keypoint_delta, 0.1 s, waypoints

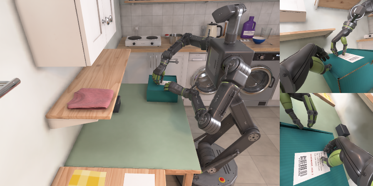R 142 692 1332, -3 100 -1, -66 -3 -75, 21, tips 18 31 124, 21 65 125, 4 68 126, -13 66 122, -28 67 109. L 199 681 1212, -38 59 72, 70 69 -20, 17, tips 16 -31 124, 21 -62 125, 4 -63 125, -12 -63 121, -28 -65 109. Base. Camera 1625, -1 51 86, 100 3 0

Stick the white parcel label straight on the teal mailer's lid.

R514506498507500504502501497t498497500i500501500m501496500r500499500l500500500 L499503501504505497494495500t497507501i500499500m500500500r500500500l500500500 B501500500
